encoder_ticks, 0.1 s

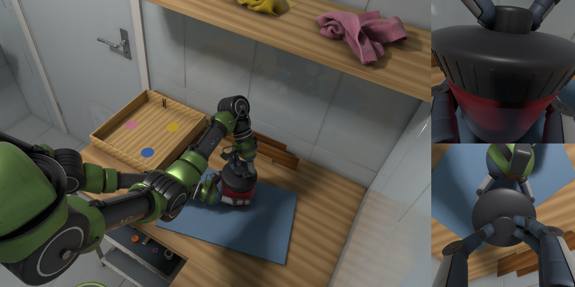R joints -7 42 61 -40 -114 -82, 685 -215 148, 1 1 -100, 25 97 1, 28, tips 0 -22 144, 12 24 146, -12 22 146. L joints -32 29 39 103 -36 -15, 683 -214 52, 87 -44 -24, -45 -89 0, 119, tips 0 69 147, 12 -67 147, -12 -67 147. Torso joints 658. Base. Camera 40 -580 1071, 54 40 -74, 63 -77 5
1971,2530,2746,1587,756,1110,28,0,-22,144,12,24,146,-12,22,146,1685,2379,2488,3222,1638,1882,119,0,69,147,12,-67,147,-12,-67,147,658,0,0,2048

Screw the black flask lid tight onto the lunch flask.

1971,2539,2725,1590,744,1141,13,0,8,130,12,-4,135,-12,-2,137,1685,2379,2489,3221,1638,1884,104,0,31,152,12,-34,151,-12,-33,150,658,0,0,2048
